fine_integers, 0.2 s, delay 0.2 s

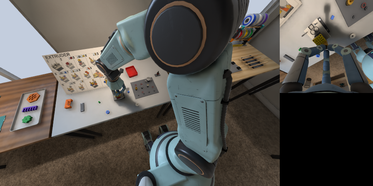R 375 232 906, 1 0 -100, -92 -39 0, 6, tips 0 -11 147, 9 6 146, -9 6 147. Base. Head -17 61. Camera 38 190 1450, 46 -14 -88, -30 -95 0
37470,23199,90613,-26173,17326,-71,589,0,-1077,14654,947,580,14640,-939,565,14676,0,0,0,-3037,10661

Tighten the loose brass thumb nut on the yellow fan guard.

37474,23204,89898,-25000,18974,-78,640,0,-1102,14665,929,595,14709,-965,589,14692,-8,2,0,-3037,10661
